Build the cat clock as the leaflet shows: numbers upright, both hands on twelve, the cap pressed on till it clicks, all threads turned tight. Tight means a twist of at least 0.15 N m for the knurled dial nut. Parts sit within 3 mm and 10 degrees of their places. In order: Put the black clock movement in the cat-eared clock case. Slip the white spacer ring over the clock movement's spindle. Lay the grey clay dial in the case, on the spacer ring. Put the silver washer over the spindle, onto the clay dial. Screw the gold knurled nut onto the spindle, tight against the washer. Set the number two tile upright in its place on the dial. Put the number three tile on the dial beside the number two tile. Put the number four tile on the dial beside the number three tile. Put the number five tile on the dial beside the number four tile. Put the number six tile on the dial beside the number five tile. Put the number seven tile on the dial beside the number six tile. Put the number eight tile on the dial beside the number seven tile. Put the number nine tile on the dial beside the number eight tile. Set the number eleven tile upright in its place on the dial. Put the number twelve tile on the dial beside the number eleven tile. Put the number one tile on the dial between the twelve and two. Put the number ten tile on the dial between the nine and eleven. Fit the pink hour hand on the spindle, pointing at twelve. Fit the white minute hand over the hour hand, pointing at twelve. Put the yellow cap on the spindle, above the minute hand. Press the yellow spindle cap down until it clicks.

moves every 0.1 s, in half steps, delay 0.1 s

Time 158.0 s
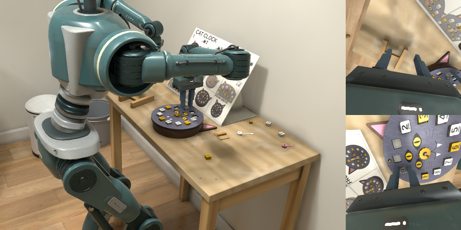C528 R522666585499600500417499445024e552596519 L487659632500600500584500445060e426582669

R527484392500446500507
R531502380500434500500
R529512380500426500500e503492375
R529514380498422500500e491488375
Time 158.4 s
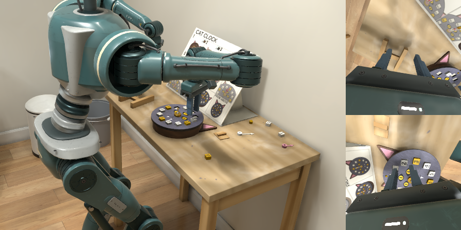C528 R528664563500600500445500416031e556592498 L487659632500600500584500445060e426582669

R529514382498422500500
R529516382500422500500
R529518382500426500500
R530520384500434498500
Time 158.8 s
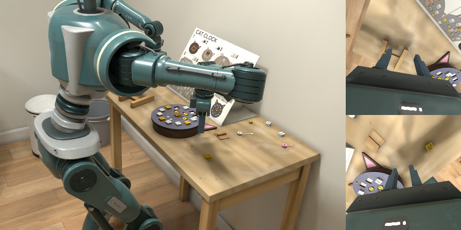C528 R534667538500600500498500400031e552591471 L487659632500600499584500445060e426582669

R523524402500450498500
R515528432498466500500
R509522464498482500500
R505510485
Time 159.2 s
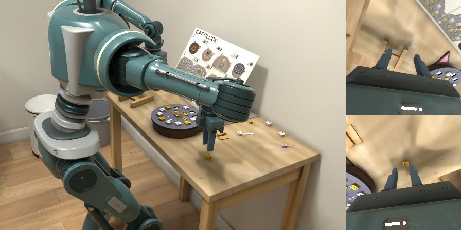C528 R538672520500600500530500405031e541592450 L487659632500600500584500445060e426582669

hold
R502500500
hold
hold
